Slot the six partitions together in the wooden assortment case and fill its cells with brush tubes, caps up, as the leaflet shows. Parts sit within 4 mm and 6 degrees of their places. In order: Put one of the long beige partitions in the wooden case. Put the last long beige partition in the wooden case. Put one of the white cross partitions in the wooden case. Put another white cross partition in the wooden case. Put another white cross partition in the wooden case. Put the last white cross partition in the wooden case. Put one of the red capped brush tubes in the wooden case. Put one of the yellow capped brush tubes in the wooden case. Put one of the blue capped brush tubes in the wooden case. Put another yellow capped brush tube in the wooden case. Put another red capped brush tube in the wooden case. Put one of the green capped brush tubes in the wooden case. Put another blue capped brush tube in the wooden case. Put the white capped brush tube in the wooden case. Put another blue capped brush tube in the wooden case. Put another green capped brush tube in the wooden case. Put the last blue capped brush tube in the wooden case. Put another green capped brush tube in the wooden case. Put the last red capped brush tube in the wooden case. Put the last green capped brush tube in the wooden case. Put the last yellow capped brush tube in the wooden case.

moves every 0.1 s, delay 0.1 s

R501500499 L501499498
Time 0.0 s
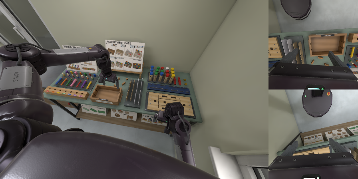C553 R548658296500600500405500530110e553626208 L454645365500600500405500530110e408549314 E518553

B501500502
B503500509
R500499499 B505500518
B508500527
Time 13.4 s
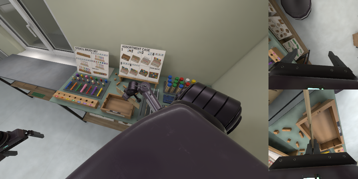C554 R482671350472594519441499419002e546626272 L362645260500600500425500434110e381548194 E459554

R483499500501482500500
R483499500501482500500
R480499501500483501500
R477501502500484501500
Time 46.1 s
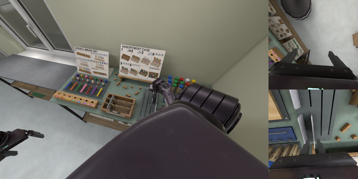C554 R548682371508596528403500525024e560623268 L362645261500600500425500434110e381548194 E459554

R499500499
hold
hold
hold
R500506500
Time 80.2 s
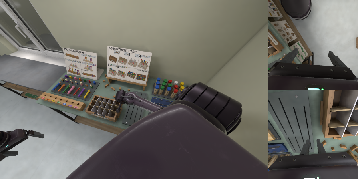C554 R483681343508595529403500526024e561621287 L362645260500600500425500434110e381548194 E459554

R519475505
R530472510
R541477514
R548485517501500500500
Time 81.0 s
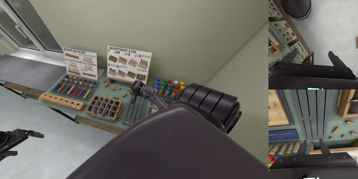C554 R512667353508595532403500525042e567621269 L362645261500600500425500434110e381548195 E459554

R553499520505501498500
R552499520506500498500e512494494
R552499519506500498500e512494496
R553499519506500498500e509495497
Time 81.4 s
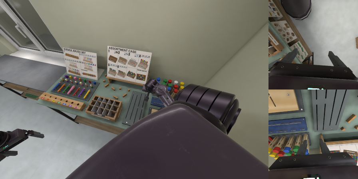C554 R538666364510591540403500525042e572618261 L362645261500600500425500434110e381548195 E459554

R553499519505500499500e508496499
R553499519505500499500e509496502
R553498520506500498500e511495504
R553499519506500498500e512494506
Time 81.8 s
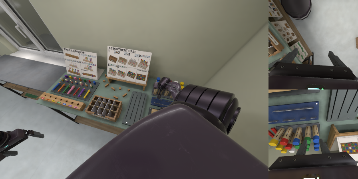C554 R559666372512588546403499525042e575617261 L361645261500600500425500434110e381548195 E459554

R552499519505501498500e512494508
R552498519505501499500e513494511
R552500518504500499500
R551502517
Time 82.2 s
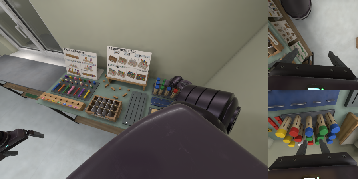C554 R585666382514583554403500526042e581614265 L361645261500600500425500434110e381548195 E459554

R543505515
R533509511
R519509505
R508506501
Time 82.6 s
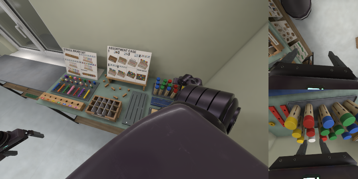C554 R600669388514583554403500525042e584612271 L361644261500600500425500434110e380548194 E459554

R502503499
hold
hold
hold
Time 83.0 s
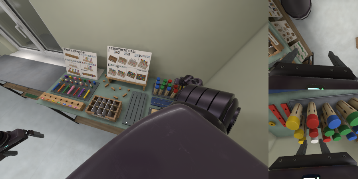C554 R603671388514583554403500526042e584612272 L361645261500600500425500434110e381548195 E459554

hold
hold
hold
R500499498
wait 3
R498505498501500500500
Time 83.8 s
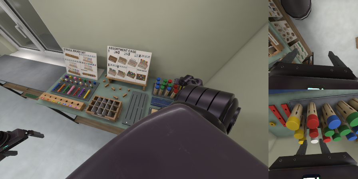C554 R603671388514583554403500526042e584612272 L361645261500600500425500434110e380548195 E459554

R496512497
R497516497
R499516498
R500513499
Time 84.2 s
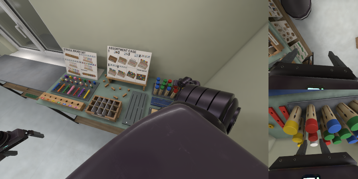C554 R601676388514582555403500526042e583612272 L361645261500600500425500434110e381548195 E459554

R500508499
hold
hold
R501499499500500500488
